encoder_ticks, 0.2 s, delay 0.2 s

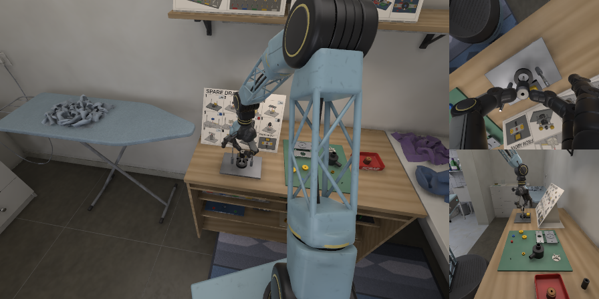R joints 16 34 13 108 -12 39 -28, 687 -68 906, -1 0 -100, 86 52 0, 21, tips 0 -25 159, 30 95 176, 0 19 161, -30 95 176. Torso joints 485. Camera 19 184 1639, 68 -17 -71, -24 -97 0
2234,2438,2197,3276,1916,2496,1734,21,0,-25,159,30,95,176,0,19,161,-30,95,176,485

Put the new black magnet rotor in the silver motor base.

2224,2476,2184,3281,1904,2453,1744,6,0,-16,154,30,95,176,0,5,154,-30,95,176,485
